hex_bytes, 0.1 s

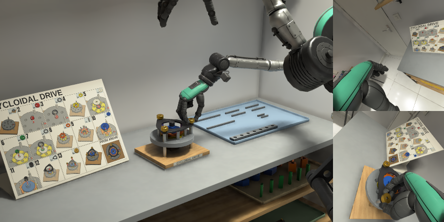R 87 641 1712, -1 100 0, -95 0 -30, 17, tips 13 31 124, 24 63 126, 6 63 125, -10 40 58, -21 39 53. L 51 207 1199, 0 100 -1, 100 0 3, 96, tips 15 12 123, 21 -106 124, 4 -106 125, -13 -107 122, -28 -104 102. Base. Camera 1572, 0 34 94, 100 0 0

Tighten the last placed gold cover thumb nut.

8017FB7FF80A800A83F9B8008008008008008008008008007FD8057EF800800800800800800800800800000800800800800800800800800800800800800800800800800800800
